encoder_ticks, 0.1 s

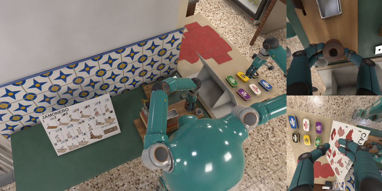R joints 136 125 -107 109 -76 109 86, 268 -521 346, 1 1 -100, -27 96 1, 20, tips 0 -19 145, 12 18 147, -12 18 146. L joints 116 -1 -105 71 -65 61 71, 352 -183 95, 0 1 -100, 97 -25 0, 45, tips 0 30 145, 12 -31 146, -12 -31 146. Torso joints 482. Base. Camera -244 409 1336, 53 -23 -82, -41 -91 -1
3596,3469,831,3292,1188,3289,3027,20,0,-19,145,12,18,147,-12,18,146,3371,2040,857,2855,1310,2740,2859,45,0,30,145,12,-31,146,-12,-31,146,482,0,0,2048

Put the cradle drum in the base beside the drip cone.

3596,3468,830,3290,1188,3288,3025,20,0,-19,145,12,18,147,-12,18,146,3365,2034,852,2849,1308,2738,2857,30,0,5,136,12,-10,140,-12,-9,140,482,0,0,2048
